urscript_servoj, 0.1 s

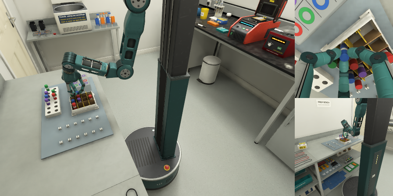R joints 1 7 108 -33 -92 -130, 441 -69 76, -1 0 -100, -50 86 1, 13, tips 0 -14 152, 14 8 152, -12 7 152. Torso joints 775. Base. Camera 238 793 705, -19 -73 -65, -97 25 0
servoj([0.0249, 0.1269, 1.8912, -0.5770, -1.6100, -2.2744])
rq_move(233)
set_thumb([0.000, -0.014, 0.152])
set_index([0.014, 0.008, 0.152])
set_middle([-0.012, 0.007, 0.152])
set_torso([0.775])
set_base([0.000, 0.000, 0.0000])

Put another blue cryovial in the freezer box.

servoj([0.0247, 0.1217, 1.8851, -0.5775, -1.5983, -2.2663])
rq_move(254)
set_thumb([0.000, -0.007, 0.149])
set_index([0.003, 0.002, 0.147])
set_middle([-0.002, 0.001, 0.146])
set_base([0.000, 0.000, -0.0002])
